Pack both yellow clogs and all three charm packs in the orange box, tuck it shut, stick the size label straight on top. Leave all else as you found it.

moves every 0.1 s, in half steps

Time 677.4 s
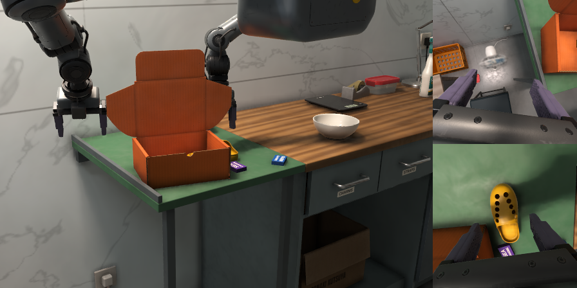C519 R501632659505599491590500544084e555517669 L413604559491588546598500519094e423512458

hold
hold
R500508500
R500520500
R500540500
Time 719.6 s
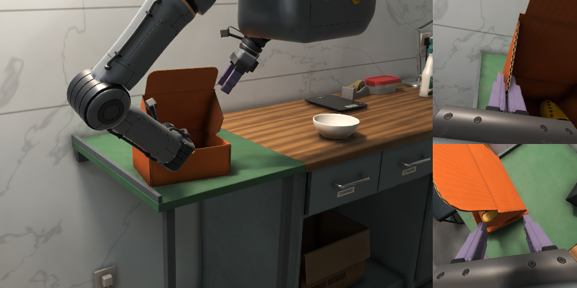C519 R501588631446584498485493599063e598508673 L446615602461516591592500540007e441564486

R454426549503482502500e495450504
R445438523505482503500e468460507
R434452490505480503500
R424468462505480503500
R421480442505480503500
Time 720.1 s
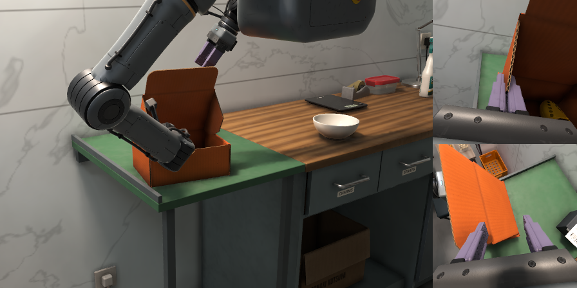C519 R483574631444583491468488594063e587499675 L446615602461516591592500540007e441564486

R434494437504484501500
R453504441503490499500
R478518448501496498500e435500492
R496528456502498497500e449504493
R506538463503500495500
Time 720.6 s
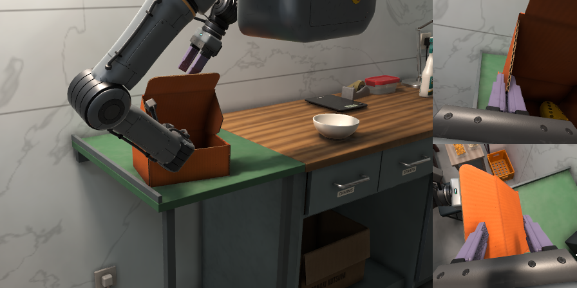C519 R475577618446584490461486591063e565498673 L446615602461515591592499540007e441564486

R509550470503502492500
R507556483503502492500
R502558494501502491500
R498558506495502489500
R494558513489502488500
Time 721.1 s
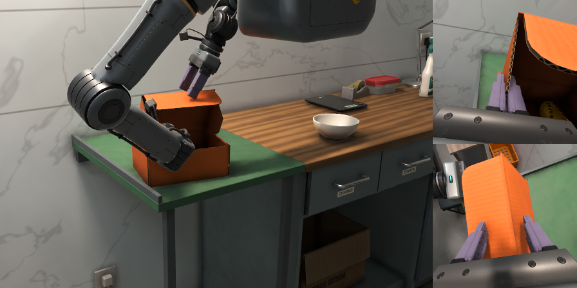C519 R476592614454588489461492592063e558505671 L446615602461516590592499540007e441564486

R492552519481502485500
R491544520474500482500
R495534518477500484500
R497522515485500490500
R499512509493500495500
